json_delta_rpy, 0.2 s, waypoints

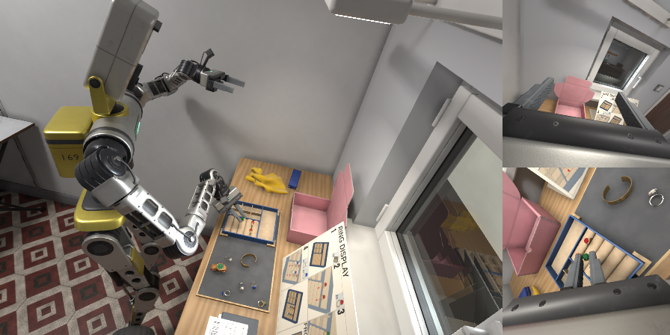R 469 -98 87, 60 -33 -73, -79 -42 -45, 12. L 448 148 531, 85 -52 -7, -51 -85 13, 110. Base. Camera 253 -822 903, 24 77 -60, 97 -21 12

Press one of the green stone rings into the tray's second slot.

{"right": {"position": {"x": 10.5, "y": 7.8, "z": -4.9}, "rotation": {"roll": -8.8, "pitch": 7.5, "yaw": 15.5}, "grip": 0.00}, "left": {"position": {"x": 0.0, "y": 0.0, "z": -0.4}}, "base": {"forward": -0.2, "left": -0.1, "turn_left": 0.0}}
